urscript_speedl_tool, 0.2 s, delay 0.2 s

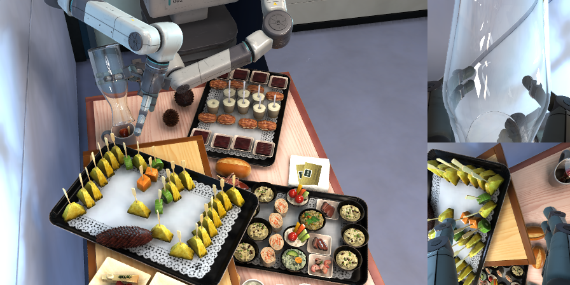R -185 1036 1047, -28 92 -28, 7 31 95, 126, tips 0 -75 146, 12 74 147, -12 74 147. L -338 1107 1288, -87 -15 -47, 46 -60 -66, 73, tips 0 46 144, 12 -44 146, -12 -45 146. Camera 1354, 0 74 68, 100 -1 0

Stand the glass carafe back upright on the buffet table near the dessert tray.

speedl(in_tool([0.000, 0.000, 0.000, 0.00, 0.00, 0.00]), a=5) # right
rq_move(0) # right
set_thumb([0.000, 0.000, 0.000]) # right
set_index([0.000, 0.000, 0.000]) # right
set_middle([0.000, 0.000, 0.000]) # right
speedl(in_tool([-0.026, 0.018, 0.004, 0.01, -0.01, 0.09]), a=5) # left
rq_move(136) # left
set_thumb([0.000, 0.000, 0.000]) # left
set_index([0.000, 0.000, 0.000]) # left
set_middle([0.000, 0.000, 0.000]) # left
